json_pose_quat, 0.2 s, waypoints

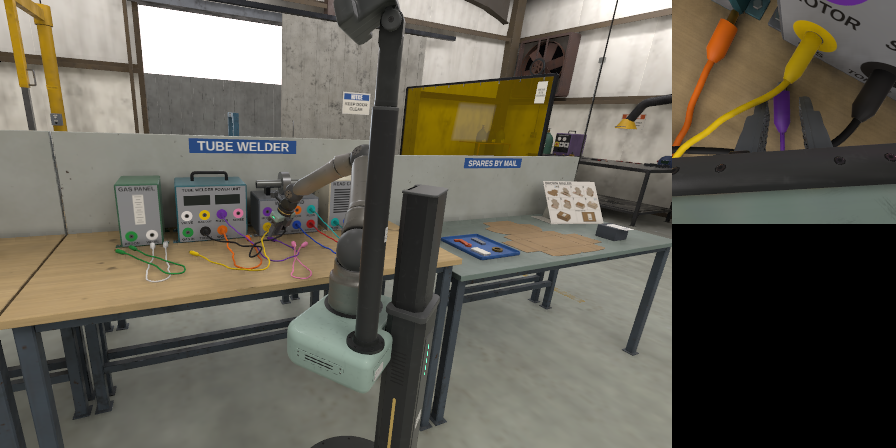R 601 -335 37, 50 -3 -87, -5 -100 0, 29. Base. Camera -348 832 530, 46 -84 -28, -87 -50 5
{"arm": {"position": [0.601, -0.335, 0.037], "rotation": [0.006, 0.966, -0.027, 0.257], "gripper": 0.029}, "base": [0.000, 0.000, 0.000]}

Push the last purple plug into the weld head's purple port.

{"arm": {"position": [0.601, -0.332, 0.036], "rotation": [0.005, 0.966, -0.025, 0.258]}}
